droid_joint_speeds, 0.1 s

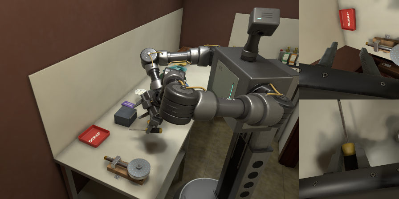R joints 88 12 -124 118 -70 -38 30, 461 -154 69, 39 -7 -92, -24 -97 -2, 26. L joints 103 13 -96 121 -68 -34 52, 529 -11 312, 59 -39 -71, -37 65 -66, 50. Torso joints 800. Base. Camera 591 825 908, -11 -84 -53, -99 12 3

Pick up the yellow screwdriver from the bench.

[0.29, 0.41, 0.41, -0.36, 0.25, 0.96, -0.49, 1.00, 0.00, 0.02, 0.00, 0.02, 0.00, -0.01, 0.00, 0.54, 0.000, 0.000, 0.000, 0.00]
